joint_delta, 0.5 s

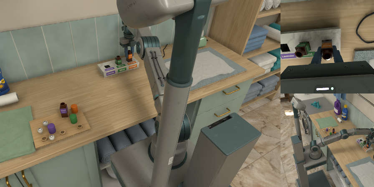R joints 17 62 5 36 -5 83 -14, 739 -185 83, -1 -1 -100, 0 -100 1, 29. Torso joints 523. Base. Camera -323 397 778, 64 -41 -64, -51 -86 4

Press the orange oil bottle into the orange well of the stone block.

R500513499524500463501471 B500500500
